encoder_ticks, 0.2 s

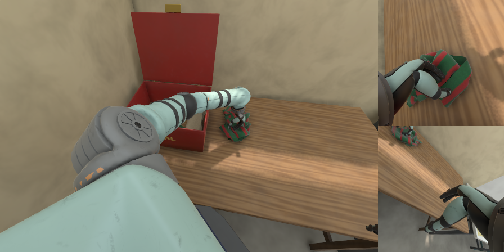R joints 41 65 -52 123 65 -69 59, 428 -186 984, 0 -1 -100, 88 48 0, 71, tips 12 -3 105, 17 81 106, 3 81 105. L joints 47 41 -43 49 86 -81 13, 526 359 844, -46 15 -88, -83 28 48, 27, tips 12 -20 104, 18 -59 105, 3 -59 105. Torso joints 349. Base. Head 54 49. Camera 56 64 1475, 36 54 -77, 81 -58 -3
2513,2784,1459,3446,2788,1266,2717,71,12,-3,105,17,81,106,3,81,105,2584,2514,1557,2605,3031,1130,2199,27,12,-20,104,18,-59,105,3,-59,105,349,0,0,2048,2668,2602

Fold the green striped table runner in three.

2513,2784,1459,3446,2788,1266,2717,71,12,-3,105,17,81,106,3,81,106,2572,2517,1557,2612,3026,1140,2197,27,12,-19,105,18,-59,106,3,-59,106,349,0,0,2048,2666,2602
